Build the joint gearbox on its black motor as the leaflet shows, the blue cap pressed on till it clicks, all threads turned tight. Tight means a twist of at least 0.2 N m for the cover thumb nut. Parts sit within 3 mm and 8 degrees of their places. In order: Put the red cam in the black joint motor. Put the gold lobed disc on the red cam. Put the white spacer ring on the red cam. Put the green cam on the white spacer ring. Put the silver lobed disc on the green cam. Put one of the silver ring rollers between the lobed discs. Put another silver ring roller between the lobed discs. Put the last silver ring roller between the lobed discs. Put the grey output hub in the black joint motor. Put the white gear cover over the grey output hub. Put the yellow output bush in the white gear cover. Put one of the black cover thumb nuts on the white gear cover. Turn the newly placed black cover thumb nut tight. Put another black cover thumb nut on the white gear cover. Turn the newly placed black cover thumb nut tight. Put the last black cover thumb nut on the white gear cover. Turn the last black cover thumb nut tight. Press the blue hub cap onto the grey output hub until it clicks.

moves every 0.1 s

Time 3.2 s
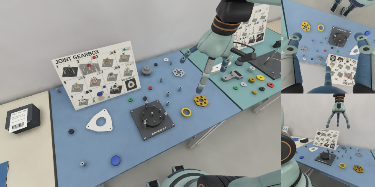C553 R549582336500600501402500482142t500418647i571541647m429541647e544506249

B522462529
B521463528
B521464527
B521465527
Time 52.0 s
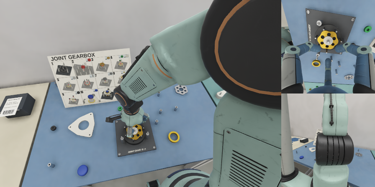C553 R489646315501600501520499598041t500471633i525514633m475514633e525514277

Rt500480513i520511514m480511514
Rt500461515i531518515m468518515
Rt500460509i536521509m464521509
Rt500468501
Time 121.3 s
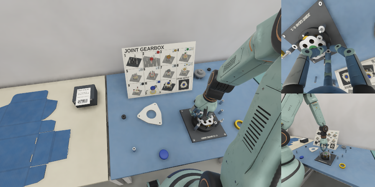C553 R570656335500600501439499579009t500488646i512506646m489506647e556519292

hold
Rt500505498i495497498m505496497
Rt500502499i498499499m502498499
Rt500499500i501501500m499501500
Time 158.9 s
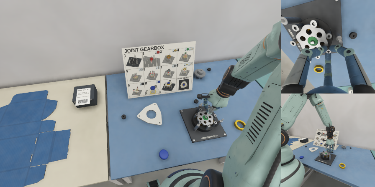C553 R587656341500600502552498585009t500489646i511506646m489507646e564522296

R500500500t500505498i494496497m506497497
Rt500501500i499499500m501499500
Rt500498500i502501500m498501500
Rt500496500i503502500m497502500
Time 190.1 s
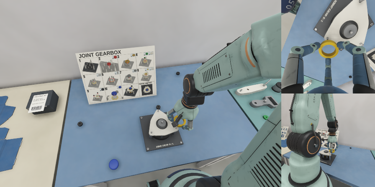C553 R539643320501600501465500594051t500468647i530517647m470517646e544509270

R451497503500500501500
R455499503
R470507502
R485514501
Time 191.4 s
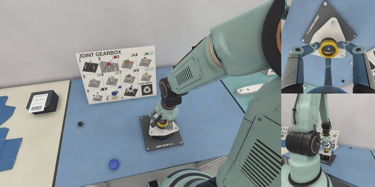C553 R523647321500600501465499594051t500468647i530517647m470517646e539511276

R500505500
R500506500
R500505500
R500505500
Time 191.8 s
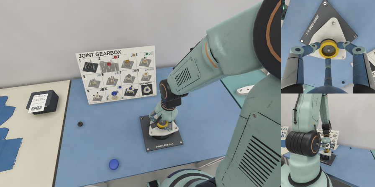C553 R523649321499600501465499594051t500468647i530518647m470517646e538512278

R500505500
R500505500
R500505500
hold
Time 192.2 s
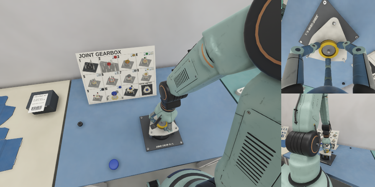C553 R523651321499600501465499594051t500468647i530518647m470517646e537513280

R500501499t500503499i496497499m504498499
Rt500501500i499499500m501499500
R500501500t500499500i501501500m499501500
Rt500497500i503502500m497502500
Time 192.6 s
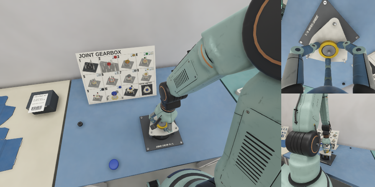C553 R523652321499600501465499594053t500467647i531518647m469518647e537513280

Rt500495500i504503500m496503500
Rt500494500i504502500m496502500
Ri501500500m499501500
hold
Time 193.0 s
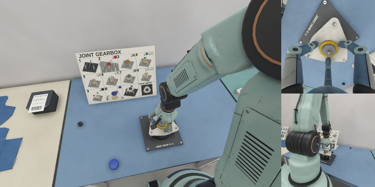C553 R523652321499600501465499594063t500461647i534520647m466520647e537513280

hold
hold
R502487503500499500500t500511500i490494500m510494500
R505477508500496500500t500504499i496497499m504497499
R512484522501490500500t500504500i497498500m503498500
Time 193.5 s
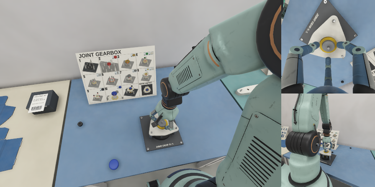C553 R524646322499600501462499593050t500467647i528517647m471517647e539512276

R519498537501485500500t500505500i496497500m504497500
R523506544500482500500t500505500i496498500m503498500
R524509544500481499500t500505500m504498500
R524509543501481499500t500503499i496498499m503498499
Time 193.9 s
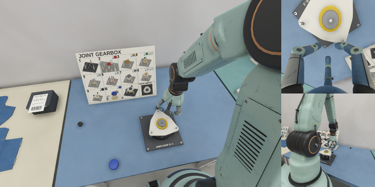C553 R533647339499600501440499580043t500471647i525515647m474515646e541516287

R523508542501481499500t500505498i494496498m506497498
R522509544501481499500t500499500i499500500m501500500
R521509544501481499500t500499501i501501501
R521509545501481499500
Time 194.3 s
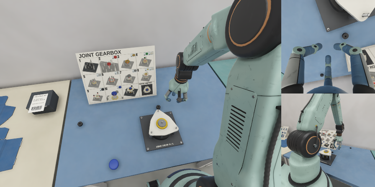C553 R543651358499600501419499559038t500473646i523513646m477514646e544524301

R519509544502481500500
R517509545502481500500i501500500
R517509546501481499500
R515508546501482499500
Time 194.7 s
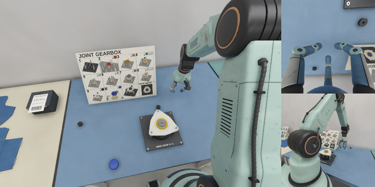C553 R551655378499600501406499534040t500472647i524514647m476514646e548534313

R514509547501482499500
R513509547501481499500
R512509547502481500500
R511509548502481500500
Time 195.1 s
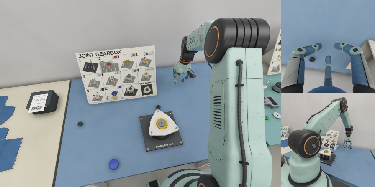C553 R557658399499600501400499506040t500472647i524514647m476514646e551549325

R511509548501481499500
R511509548501481499500
R510509547502482500500
R508510537502486500500
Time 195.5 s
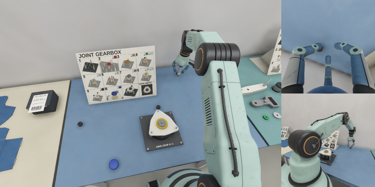C553 R562662419499600502402500478040t500472647i524514647m476514646e554573336

R506510524501491500500
R502506511501496500500
hold
hold
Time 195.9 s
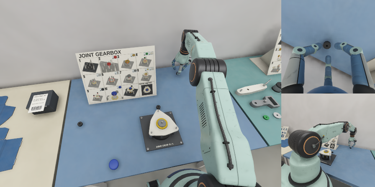C553 R564664425499600502405500469040t500472647i524514647m476514646e555587339

hold
R502507501
R503513502
R503516502
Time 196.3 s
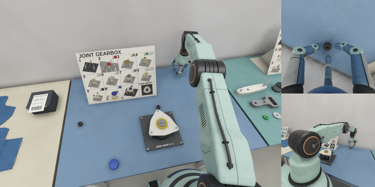C553 R564667426499600503405500470040t500472647i524514647m476514646e556590339

R501513501
R500507500
hold
hold
Rt500506500i496498500m503498501
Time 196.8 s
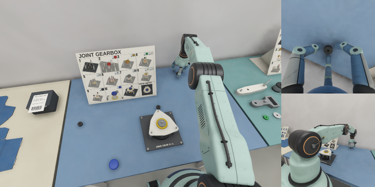C553 R565671426499600503405500470040t500472647i524514647m476514646e556593339

hold
Rt500506500i496498500m504497500
Rt500506500i496497500m505497500
Rt500506500i496497500m505497500
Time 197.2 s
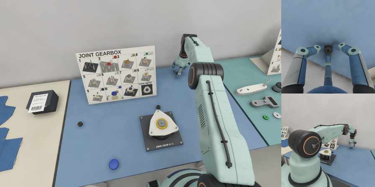C553 R565671426499600503405500470029t500479647i520512647m480512647e556593339

Rt500506500i496497500m505497500
Rt500506500i495498500m505497500
R500501500t500503498i497499498m503498498
Rt500505497i493496496m508496496
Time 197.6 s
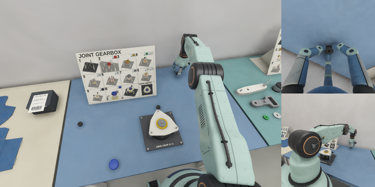C553 R565671426499600503405500470022t500484648i518510647m483510648e556593339

Rt500506496i492495495m508495495
Ri493495497m508496496
Rt500505498i493496497
hold
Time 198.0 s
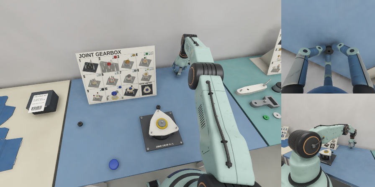C553 R565671426499600503405500470021t500484646i518510646m483510646e556593339

hold
R500493500
R499486498
R496486488499500500500
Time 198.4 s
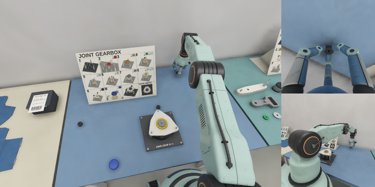C553 R565668426499600503405500470021t500484647i518510646m483510646e556590339

R492490479498500500500
R492493478
R494496483499500499500
R497498491
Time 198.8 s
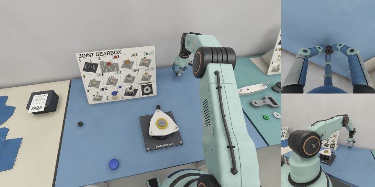C553 R562665417500600501405500470021t500484647i518510646m483510646e554573336

R498499497499500500500
hold
R500500500
hold
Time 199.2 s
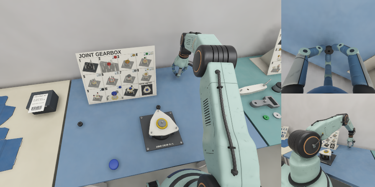C553 R561665416500600500405500470021t500484647i518510646m483510646e554572335

B495505500
B487513500
B479520501
B477523501
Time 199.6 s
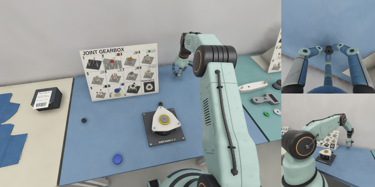C553 R561665416500600500405500470021t500484647i518510646m483510646e555572337

B480520500
B489512500
hold
hold
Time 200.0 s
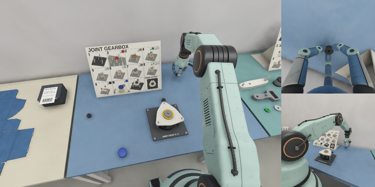C553 R561665417500600501405500470021t500484647i518510646m483510646e554572335

hold
hold
hold
hold
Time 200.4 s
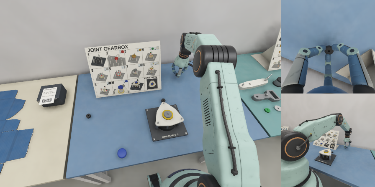C553 R561665417500600500405500470021t500484647i518510646m483510646e554572336

hold
R497493493500497500500
R492485484500493500500
R487483474500488500500
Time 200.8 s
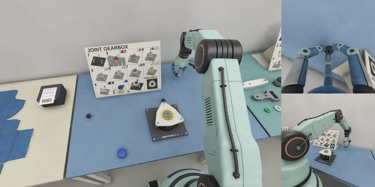C553 R559661412500600501407500463021t500484647i518510646m483510646e553566333

R483487466500484500500
R481489462500483501500
R480489461500482501500m507497498
R481489461499482500500
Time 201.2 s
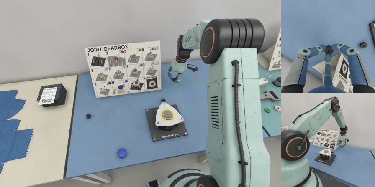C553 R550656396499600501420500440021t500484647i518510646m483510647e548548324

R481489461499482500500
R481490462499483501500
R481490462500483501500
R481489462500482501500
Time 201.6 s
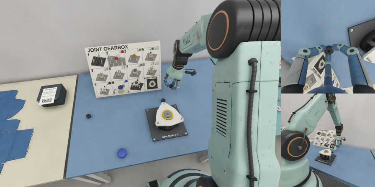C553 R542652378498600502439500421021t500484647i518510646m483510647e544535313

R481489461499482500500
R482489463499483500500
R481489462500483501500
R481489462500482501500
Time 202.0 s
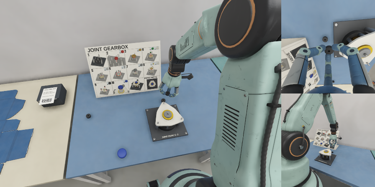C553 R534647362498600502462501408021t500484647i518510646m483510647e541524301

R483491465500483500500
R486495473499487500500
R491500482499492500500
R496503492
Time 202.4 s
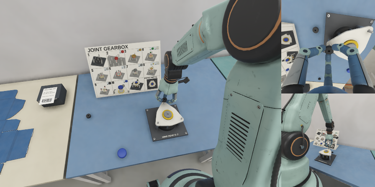C553 R528645351498600501478501402021t500484647i518510646m483510647e539519293

R499503498
R500502500499500501500
hold
Rm508496496
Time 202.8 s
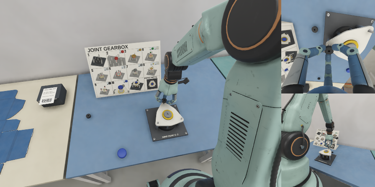C553 R528646351497600500478500402021t500484647i518510646m483510647e539519293

hold
hold
hold
R501501499500500501500
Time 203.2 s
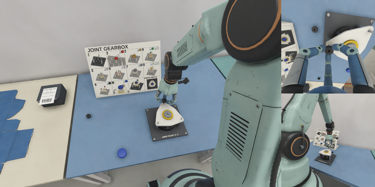C553 R528646351497600500478500402021t500484647i518510646m484510647e539519293

R501503499
R500504500500500501500
R500504500
R500504500
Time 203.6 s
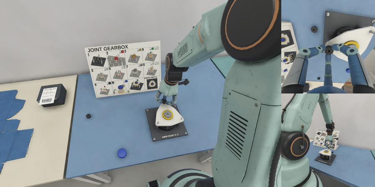C553 R528648351496600500479499402021t500484647i518510646m484510647e539520294

R500505500
R500505500
R500505500
R500504500
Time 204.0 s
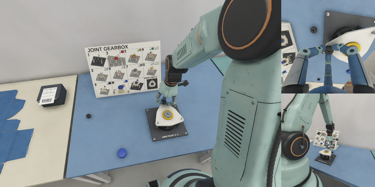C553 R528650351496600500479499402021t500484647i518510646m484510647e539521296

hold
R500501500
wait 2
R501501500500523500500t501506497i491496496m509496496
R501501500500546500500t501509496i487494494m512494494
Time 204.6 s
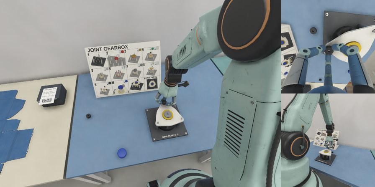C553 R528650351496600501466499406021t500484646i518509646m484510647e539521296

R501501499500554500500m512493494
R501501499500554500500t501509496i486494494
R501501499500554500500t501509496
R500501498500555500500
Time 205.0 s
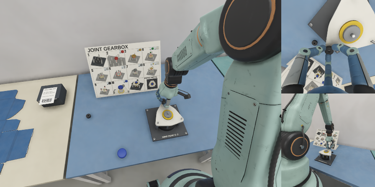C553 R529650351497600504408499460020t500485646i518510646m484510646e539520295

R500501498499555499500
R500501499499554500500
R499501499500553500500
R499500498500554500500
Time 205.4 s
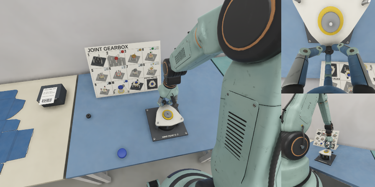C553 R529650350501600504408499540020t500485646i517510646m484510646e538520294

R499501499500554500500
R499501499500553499500
R499501499500553499500
R499501499500554500500
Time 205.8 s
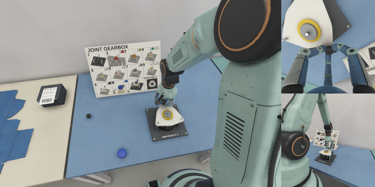C553 R529650350504600502466499594020t500485646i517510646m484510646e537520295

R499501500500554500500
R499501500500554500500
R498501500500554500500
R499501500500554500500
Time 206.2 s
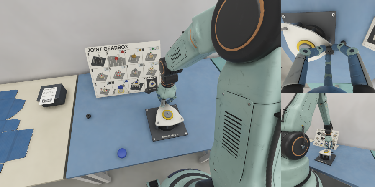C553 R528650350504600499545499589020t500485646i517510646m484510646e537521296

R499501501500554500500i487494494m513493494
R499501501500554500500
R499501501500554500500
R500501501500554500500
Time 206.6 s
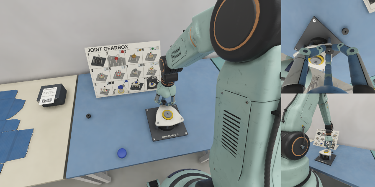C553 R528650350502600496596499529020t500485646i518510646m484510646e537522297

R500501501500555500500
R500501501500554500500
R500501501500554500500t501508497i485495494
R501501501500555500500
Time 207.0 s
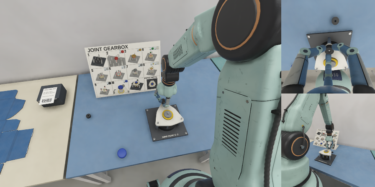C553 R527650350499600496586499449020t500485646i518509646m484510646e538522297

R501501501500555500500
R501501501500551500500
R501501500500532500500
R500501500
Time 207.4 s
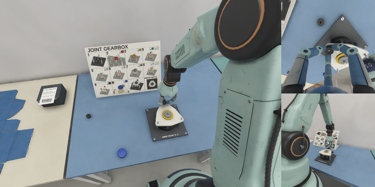C553 R528650351496600498535500406020t500485647i518510646m484510646e539522297

hold
hold
R501501499501500498500t500504498i493497497m506497497
R501501498502500496500t500499500i500499500m501500500
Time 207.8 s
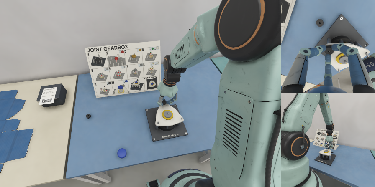C553 R528650351498600499533500406020t500484647i517510646m483509647e538521297

Rt500498500i502501500m499501500
R501501498501495499500t500497500i504503500m497502500
R501501499501476500500t500493500i505504500m495503500
R501501500500456500500t500493499i503503500
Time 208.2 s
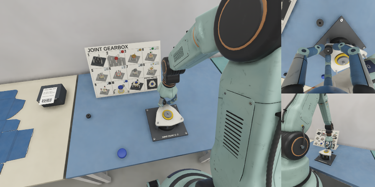C553 R528651350500600501547501412028t500480647i521512646m481511647e538521296

R500500500500447500500i500501500m498501500
R500500500500446500500t500499500i498499500
R500500500500446501500
R500500500500445501500i499499500
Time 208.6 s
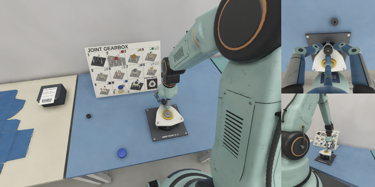C553 R528651350500600500596500472033t500475647i521512646m479512647e538521296

R500500501500444500500t500501500
R500500501500445500500
R500500500500446500500
R500500500500445500500
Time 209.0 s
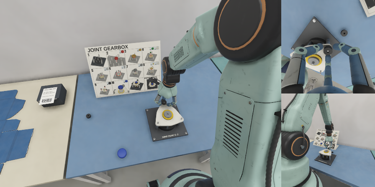C553 R528651350500600500585500552032t500476647i521512646m479512647e538521296

R500500500500444500500
R500500500500446501500
R500500500500446501500
R500500500500445500500
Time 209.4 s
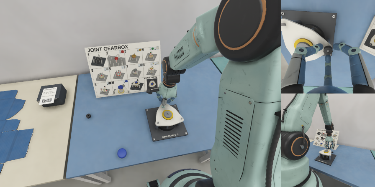C553 R528651350499600500518500598032t500476647i521512646m479512647e538521296

R500500500500446500500
R500500500500445500500
R500500500500445500500
R500500500500445500500
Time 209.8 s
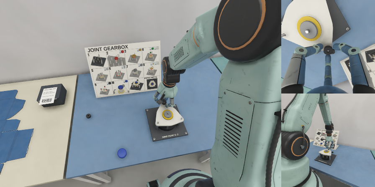C553 R528651350500600500441500581032t500476647i521512646m479512647e538521296

R500500500500445500500
R500500500500445500500
R500500500500446500500
R500500500500446500500
